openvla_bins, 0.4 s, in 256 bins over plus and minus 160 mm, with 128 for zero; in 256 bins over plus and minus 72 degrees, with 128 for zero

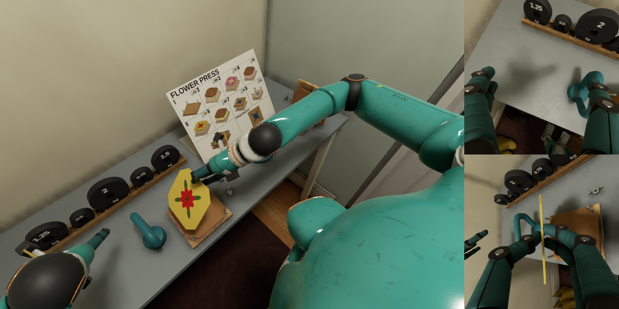R -96 70 592, -72 44 54, 61 2 80, 0, tips 0 -6 144, 12 8 146, -12 8 146. L -332 235 461, -45 32 83, 48 -70 53, 126, tips 0 75 145, 12 -74 147, -12 -74 147. Base. Camera 1483, -7 -62 -78

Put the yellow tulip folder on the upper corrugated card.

128 145 146 130 129 127 0 128 128 128 128 128 128 128 128 128 128 128 128 128 128 128 255 128 128 128 128 128 128 128 128 128 128 128 128
